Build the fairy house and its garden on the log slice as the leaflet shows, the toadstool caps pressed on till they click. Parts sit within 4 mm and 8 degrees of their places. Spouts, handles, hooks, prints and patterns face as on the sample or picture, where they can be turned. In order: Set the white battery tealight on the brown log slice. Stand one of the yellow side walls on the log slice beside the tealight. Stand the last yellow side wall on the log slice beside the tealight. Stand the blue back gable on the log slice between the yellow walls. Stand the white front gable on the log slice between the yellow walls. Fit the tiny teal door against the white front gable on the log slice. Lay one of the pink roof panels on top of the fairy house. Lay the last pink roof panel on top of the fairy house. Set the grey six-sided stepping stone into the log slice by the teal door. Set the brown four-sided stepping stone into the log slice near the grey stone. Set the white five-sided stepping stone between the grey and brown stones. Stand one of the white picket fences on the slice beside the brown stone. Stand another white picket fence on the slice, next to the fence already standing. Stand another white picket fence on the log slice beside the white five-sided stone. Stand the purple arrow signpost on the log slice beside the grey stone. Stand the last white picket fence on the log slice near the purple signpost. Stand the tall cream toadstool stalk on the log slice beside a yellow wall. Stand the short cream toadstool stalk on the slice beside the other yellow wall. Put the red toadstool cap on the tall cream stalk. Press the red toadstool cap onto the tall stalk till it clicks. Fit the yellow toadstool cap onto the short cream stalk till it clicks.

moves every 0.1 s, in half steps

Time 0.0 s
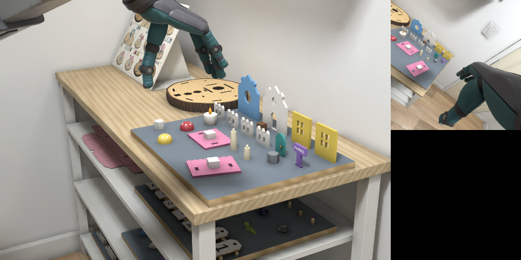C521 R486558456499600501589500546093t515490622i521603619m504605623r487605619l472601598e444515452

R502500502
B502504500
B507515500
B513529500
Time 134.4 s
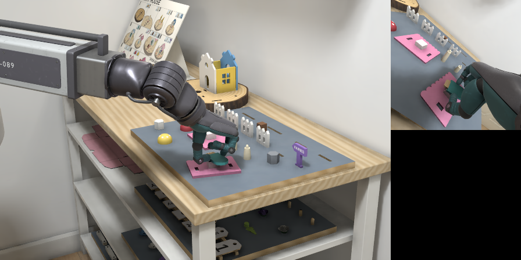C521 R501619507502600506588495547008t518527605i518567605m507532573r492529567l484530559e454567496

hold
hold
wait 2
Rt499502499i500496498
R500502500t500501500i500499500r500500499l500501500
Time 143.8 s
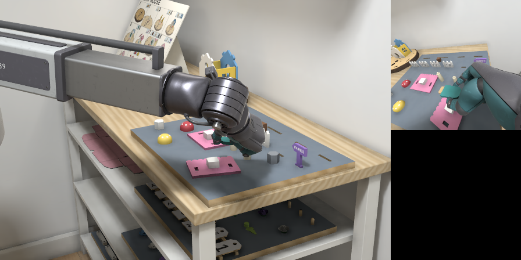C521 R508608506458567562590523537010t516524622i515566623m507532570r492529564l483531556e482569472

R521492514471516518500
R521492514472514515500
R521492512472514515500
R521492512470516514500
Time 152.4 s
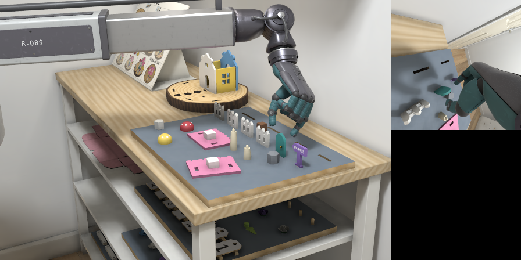C521 R539607522460590485574522436022t515519622i515576623m507536587r492532578l482532570e513554544

R493498497519470490500
R496498499519470490500
R495500497516470489500
R495500497516470489500
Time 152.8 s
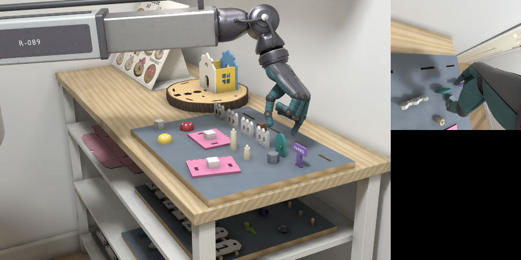C521 R538607522470595489588523458022t515519622i515576623m507536587r492532578l482532570e503552537

R494500499516470489500
R494500499514470489500
R493500497514470489500
R495500497514468487500
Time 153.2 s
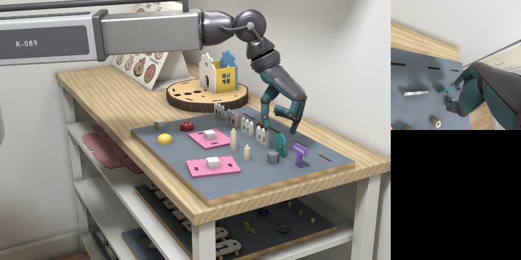C521 R537606522479597493596519479022t515519622i515576623m507536587r492532578l482532570e495552528

R495500497512468488500
R495502497510470488500
R496502499510468488500
R496500499510468486500
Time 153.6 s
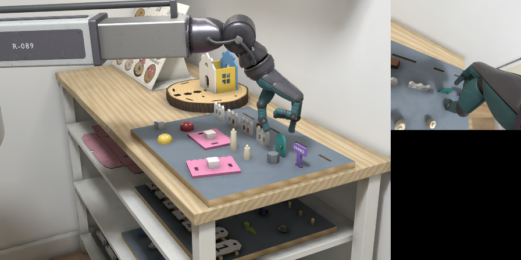C521 R537607521489599498599511505022t515519622i515576623m507536587r492532578l482532570e489554520

R494500499510468486500
R493502497510468486500
R495502497508468486500
R495502497505468485500
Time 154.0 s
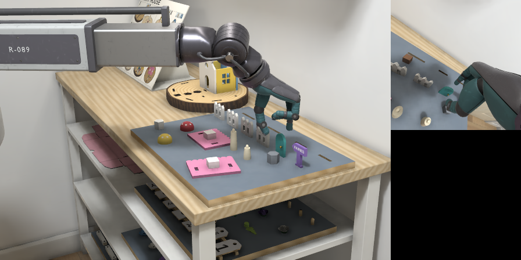C521 R536607521502600503594497533022t515519622i515576623m507536587r492532578l482532570e485556512

R496502499505470485500
R498500498502482491500
hold
hold
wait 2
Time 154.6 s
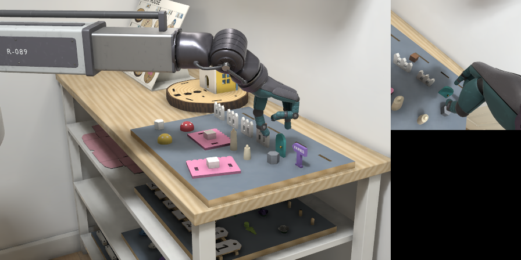C521 R535607521507600506590491543022t515519622i515576623m507536587r492532578l482532570e484558508

hold
R501502504
hold
hold
hold
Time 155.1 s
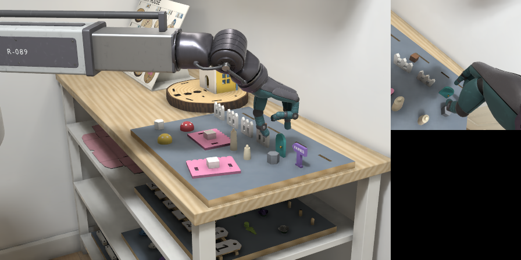C521 R535607521507600506590492543022t515519622i515576623m507536587r492532578l482532570e484558508

R500502500503486493500
R496502499504472487500
R495502497501468484500
R495502497501468484500
